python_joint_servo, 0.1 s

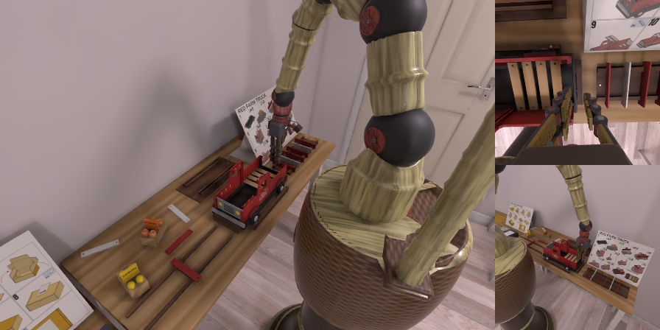R joints 51 28 37 94 2 21 -38, 355 -399 118, 0 1 -100, -26 -96 -1, 22. Torso joints 423. Base. Camera 178 557 799, 25 -76 -60, -95 -32 1
arm.servo_j([0.895, 0.488, 0.645, 1.641, 0.029, 0.373, -0.655])
arm.gripper.move(0.022)
torso.move(0.423)
base.move(0.000, 0.000, 0.000)

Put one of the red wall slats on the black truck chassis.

arm.servo_j([0.964, 0.592, 0.634, 1.542, 0.004, 0.372, -0.701])
